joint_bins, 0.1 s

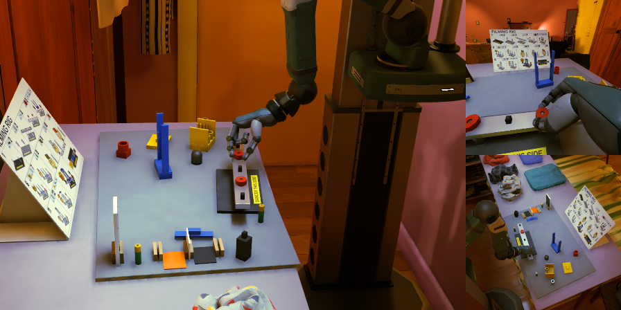R joints 79 49 138 -60 55, 181 -439 88, 56 -33 -76, -50 -86 0, 10, tips 12 29 123, 16 62 125, 6 45 63. Torso joints 715. Base. Camera 1711 -646 885, -88 11 -46, 11 99 4

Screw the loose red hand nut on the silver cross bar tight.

128 128 128 127 128 0 128 128 128 128 128 128 128 128 128 128 128 128 128
